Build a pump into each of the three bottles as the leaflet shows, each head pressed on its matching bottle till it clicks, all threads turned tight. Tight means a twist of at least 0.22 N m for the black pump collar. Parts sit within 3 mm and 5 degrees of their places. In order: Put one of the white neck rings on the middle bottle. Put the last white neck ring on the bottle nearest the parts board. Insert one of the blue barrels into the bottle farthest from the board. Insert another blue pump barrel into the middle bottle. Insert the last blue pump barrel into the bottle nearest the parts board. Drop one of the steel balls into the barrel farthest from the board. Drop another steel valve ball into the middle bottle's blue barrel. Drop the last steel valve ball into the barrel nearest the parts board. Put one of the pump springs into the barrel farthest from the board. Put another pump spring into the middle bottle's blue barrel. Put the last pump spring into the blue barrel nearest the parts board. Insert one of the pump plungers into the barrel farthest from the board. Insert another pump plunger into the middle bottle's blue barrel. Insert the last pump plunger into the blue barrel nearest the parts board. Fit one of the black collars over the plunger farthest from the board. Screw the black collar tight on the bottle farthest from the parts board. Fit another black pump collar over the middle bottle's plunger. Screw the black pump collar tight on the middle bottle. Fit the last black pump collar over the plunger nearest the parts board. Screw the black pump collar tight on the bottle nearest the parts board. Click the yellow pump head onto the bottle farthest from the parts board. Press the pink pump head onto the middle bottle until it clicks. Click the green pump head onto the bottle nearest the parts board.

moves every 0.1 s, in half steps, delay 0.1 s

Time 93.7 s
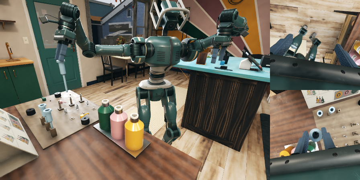C523 R420527398474592470424500565034e426523475 L614532430500600500426500433110e668486481

R634508470501466498500
R634512470501466496500
R636516471501466498500
R636520471501466498500e520490452
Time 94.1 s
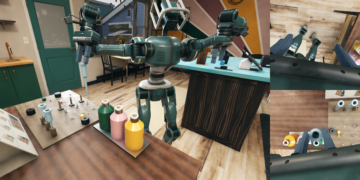C523 R449529392482592465411500545034e428522468 L614532430500600500426500433110e668486481

R633522472501466498500e525484449
R629522473501466498500
R629526473500466500500
R626528475500468500500
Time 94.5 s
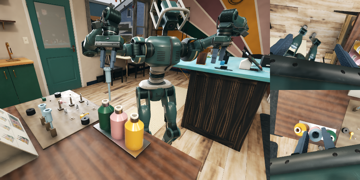C523 R477533386491592462402500521034e433519456 L614532430500600500426500433110e668486481

R617526476501470498500
R597522483501476498500
R569516487501482498500
R542508492498488499500
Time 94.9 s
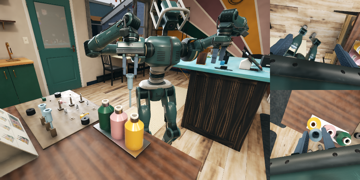C523 R500539381499592461400500501034e442518443 L614532430500600500426500433110e668486481

hold
hold
hold
R500500500
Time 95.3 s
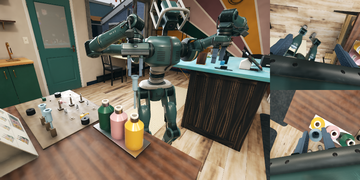C523 R503539381501592461400500498034e444518440 L614532430500600500426500433110e668486481

R501500498
R500504485
R498506472
R496508470
R497508474
